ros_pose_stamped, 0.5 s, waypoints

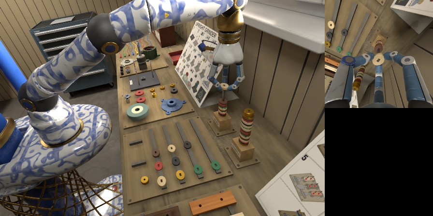R 663 -99 177, -1 0 -100, 100 7 -1, 25, tips 0 -21 146, 19 11 146, -17 10 146. Base. Camera 393 -598 532, 8 79 -61, 97 -21 -14
pose: {position: {x: 0.6630, y: -0.0990, z: 0.1772}, orientation: {x: -0.680, y: -0.733, z: 0.002, w: 0.006}}
gripper: {position: 0.0249}
thumb: {thumb_x: 0.0000, thumb_y: -0.0208, thumb_z: 0.1458}
index: {index_x: 0.0185, index_y: 0.0106, index_z: 0.1459}
middle: {middle_x: -0.0167, middle_y: 0.0095, middle_z: 0.1460}
base: {forward: 0.0000, left: 0.0000, turn_left: 0.000}

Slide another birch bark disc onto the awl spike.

pose: {position: {x: 0.6634, y: -0.0989, z: 0.1387}, orientation: {x: -0.680, y: -0.733, z: 0.002, w: 0.006}}
gripper: {position: 0.0100}
thumb: {thumb_x: 0.0000, thumb_y: -0.0131, thumb_z: 0.1426}
index: {index_x: 0.0089, index_y: 0.0050, index_z: 0.1416}
middle: {middle_x: -0.0077, middle_y: 0.0029, middle_z: 0.1412}
base: {forward: 0.0001, left: 0.0000, turn_left: 0.000}
